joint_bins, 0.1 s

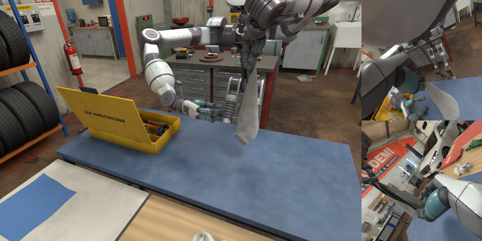R joints 123 35 -126 89 47 38 129, 759 51 220, -42 90 -8, 91 42 -1, 29, tips 21 33 153, 30 82 154, 6 83 154. L joints 147 22 -128 57 164 -115 -123, 743 164 423, -12 -7 -99, 90 42 -14, 0, tips 17 -51 154, 31 -61 155, 6 -64 154. Torso joints 456. Base. Camera 1564 294 668, -76 -41 -51, -44 89 -7

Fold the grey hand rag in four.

128 128 128 128 128 128 128 61 128 128 128 128 128 128 128 128 128 128 128 128 128 128 128 128 0 128 128 128 128 128 128 128 128 128 128 128 128 128
